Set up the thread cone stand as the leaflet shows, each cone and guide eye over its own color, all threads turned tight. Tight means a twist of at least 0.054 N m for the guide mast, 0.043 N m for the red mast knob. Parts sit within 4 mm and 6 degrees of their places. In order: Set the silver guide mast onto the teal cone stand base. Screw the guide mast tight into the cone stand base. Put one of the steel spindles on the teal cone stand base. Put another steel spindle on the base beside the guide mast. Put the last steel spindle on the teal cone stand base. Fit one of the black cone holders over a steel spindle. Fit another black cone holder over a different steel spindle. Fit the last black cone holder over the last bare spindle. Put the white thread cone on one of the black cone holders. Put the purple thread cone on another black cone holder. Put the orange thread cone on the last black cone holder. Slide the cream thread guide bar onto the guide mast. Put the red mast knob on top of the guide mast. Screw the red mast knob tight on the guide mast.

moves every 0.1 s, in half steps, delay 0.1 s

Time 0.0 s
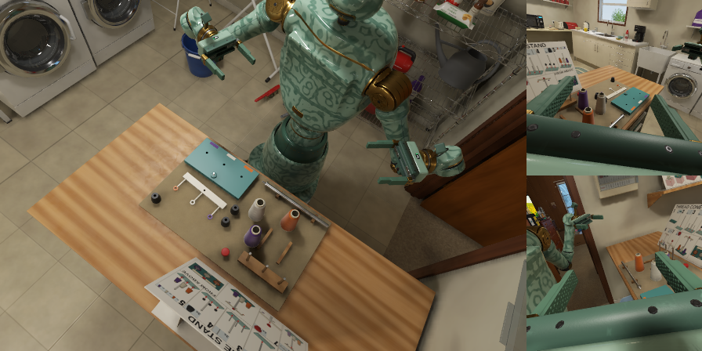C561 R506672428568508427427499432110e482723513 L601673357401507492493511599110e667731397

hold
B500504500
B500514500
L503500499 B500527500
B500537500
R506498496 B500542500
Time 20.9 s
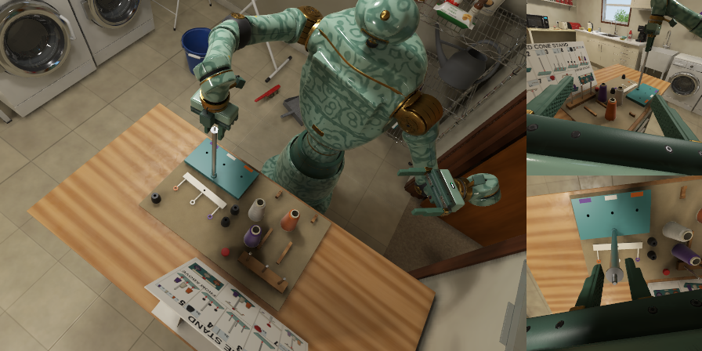C561 R491682375501600500589499455031e500651442 L621673336401507492493511599110e687731376

R502498501500392500500
R499498502500386500500
R499498502500386500500
R500498500500388500500
R500498500500388500500
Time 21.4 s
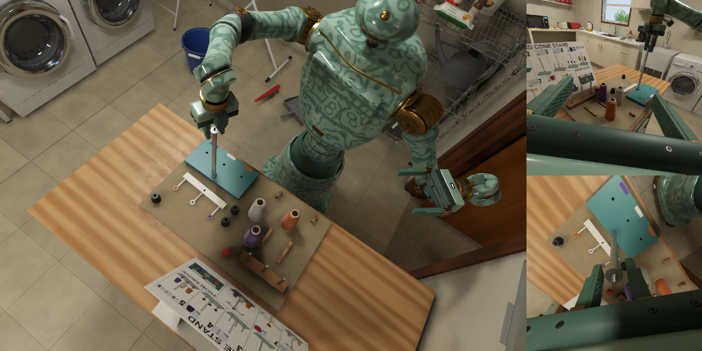C561 R491682375501600500581499559031e501647443 L621673336401507492493511599110e687731376

R502500501498386499500
R501500503498386499500
R499498502499386502500
R500498500499386502500
R502498501500388500500
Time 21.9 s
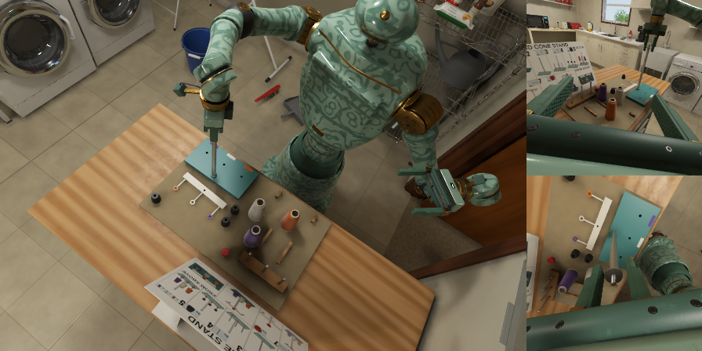C561 R491682375501600500487500599031e501644444 L621673336401507492493511599110e687731376

R502500501500388500500e500498500
R500498500500388500500
R500498500500386500500
R500500500500386500500
R499500502500386500500
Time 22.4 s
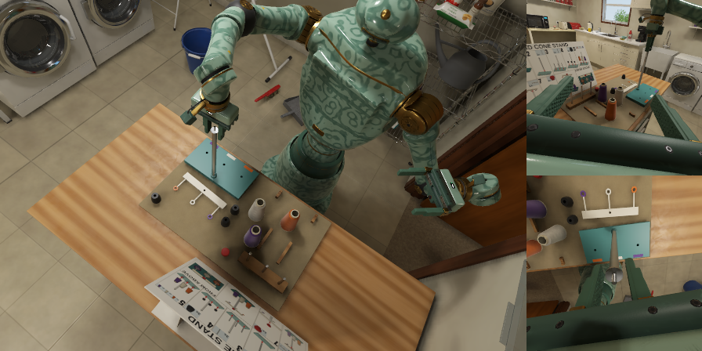C561 R491682375501600500407501537031e502642444 L621673336401507492493511599110e687731377

R499498502500388500500
R500498500500386500500
R502498501500388500500
R502498501500388500500
R499498502500386500500
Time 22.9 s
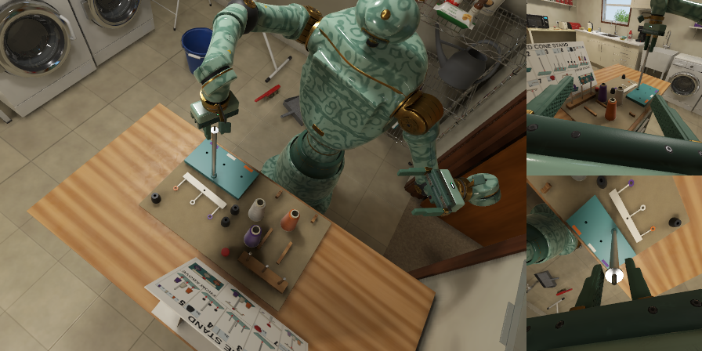C561 R491682375501600500422501437031e503639445 L621673336401507492493511599110e687731377

R499500502500398500500
R500500500500418500483
R502498501500446500500
R502498501500476500500
hold
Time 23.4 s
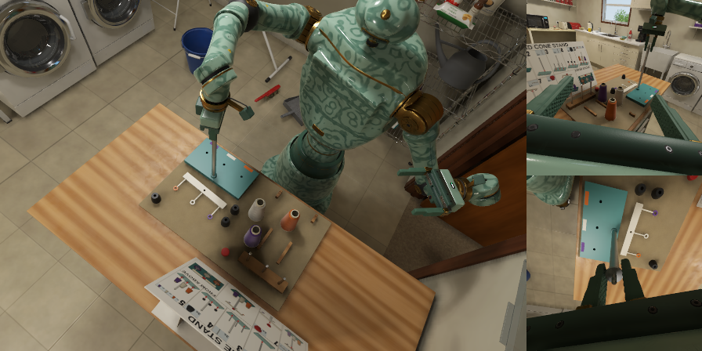C561 R491682375501600500486500401021e504638445 L621673336401507492493511599110e687731376

hold
R499498502500518500492
R499498502500546500500
R502498501500578500500e496510499
R502498501500600500500
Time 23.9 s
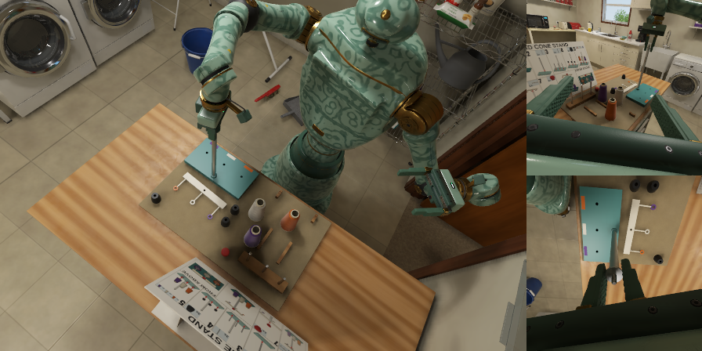C561 R491682375501600500463501407021e504638445 L621673336401507492493511599110e687731376

R500498500498610499500
R502498501498614499500
R500498500500616500500
R500498500500614500500
R502498501500616500500
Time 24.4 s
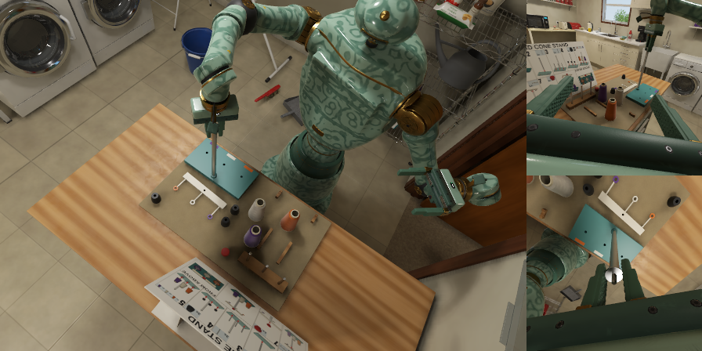C561 R491682375501600500401501485021e503640445 L621673336401507492493511599110e687731376

R500498500500616500500
R499498502500616500500
R499498502500616500500
R500498500500618500500e495516496
R500498500500616500500
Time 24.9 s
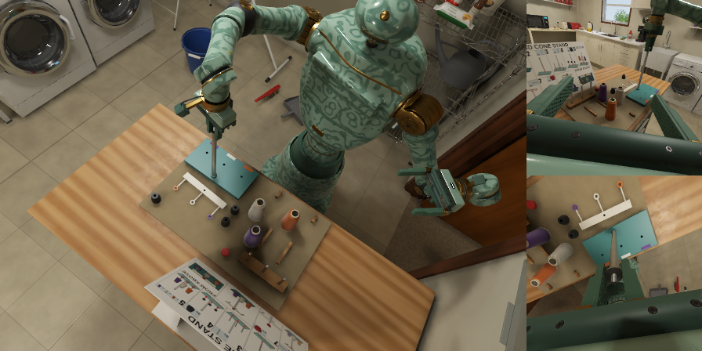C561 R491682375501600500441500581021e502642445 L621673336401507492493511599110e687731376

R500498500498614499500
R500498500500614500500
R499498502500614500500
R499498502500616500500
R499498502500614500500
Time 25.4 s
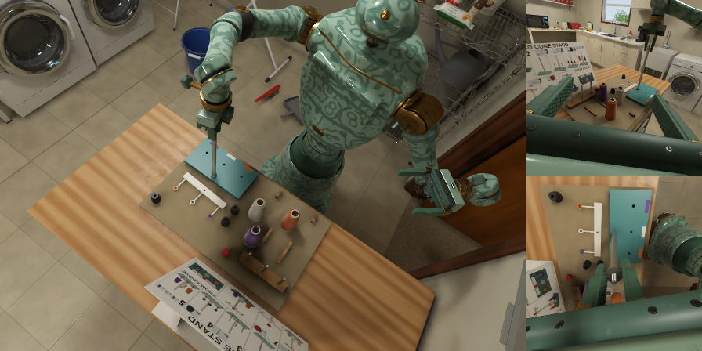C561 R491682375501600500534500594021e501645444 L621673336401507492493511599110e687731376

R501498503500616500500
R501498503500616500500
R501498503500614500500
R501498503500614500500
R501498503500614500500
